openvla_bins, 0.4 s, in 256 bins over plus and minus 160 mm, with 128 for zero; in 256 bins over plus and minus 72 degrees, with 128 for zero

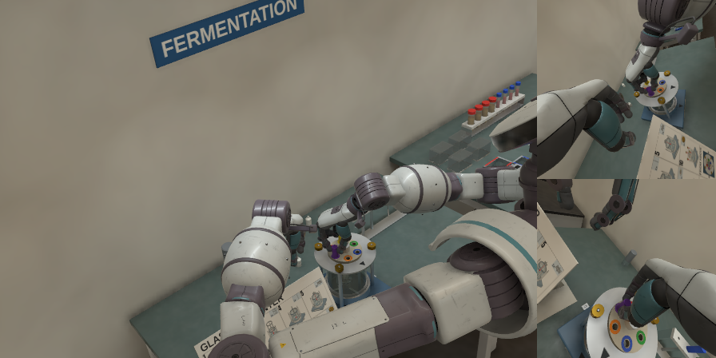R 203 208 1717, 13 81 57, -89 -16 43, 3, tips 24 41 153, 25 74 155, 9 55 79. L 73 209 1565, 11 83 55, -17 56 -81, 30, tips 22 -33 153, 34 -84 155, 9 -83 154. Base. Camera 1378, -12 -82 -55

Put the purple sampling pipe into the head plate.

128 128 128 128 128 128 10 127 110 134 125 146 135 128 128 128 128 128 128 128 128 128 65 128 128 128 128 128 128 128 128 128 128 128 128
